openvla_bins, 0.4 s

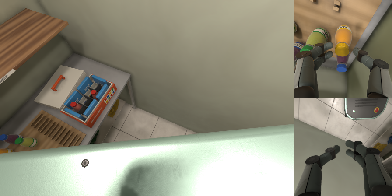R 224 286 787, -2 31 95, -99 9 -5, 12, tips 0 -15 146, 12 14 147, -12 14 147. L -794 429 626, -23 34 91, -21 90 -39, 45, tips 0 32 146, 12 -30 146, -12 -31 146. Base. Camera 1668, 0 -44 -90

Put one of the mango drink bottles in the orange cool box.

128 128 128 128 128 128 24 128 128 128 128 128 128 128 128 128 128 127 128 128 128 128 90 128 128 128 128 128 128 128 128 128 128 128 128
